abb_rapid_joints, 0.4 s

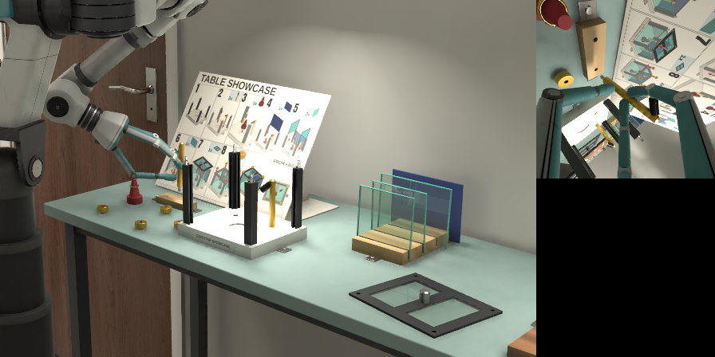R joints 92 1 -130 101 -108 108 -18, 426 -159 96, 35 -78 -52, 34 -41 85, 17, tips 0 -25 200, 10 4 198, -10 3 198. Torso joints 456. Base. Camera -1340 -937 637, 91 29 -28, 31 -95 1
MoveAbsJ [92.1,0.8,-130.1,100.9,-108.0,108.2,-17.8], vmax, fine, tool0;
g_MoveTo 17.3;
Set_thumb [0.0,-24.6,199.5];
Set_index [9.8,3.5,197.9];
Set_middle [-9.7,3.2,197.9];
Set_torso [455.9];
Set_base [0.0,0.0,0.0];

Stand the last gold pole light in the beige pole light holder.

MoveAbsJ [89.6,-0.4,-132.4,100.3,-110.3,110.6,-8.5], vmax, fine, tool0;
g_MoveTo 2.0;
Set_index [1.1,2.3,195.1];
Set_middle [-1.0,2.1,195.3];
Set_base [0.1,0.0,0.0];
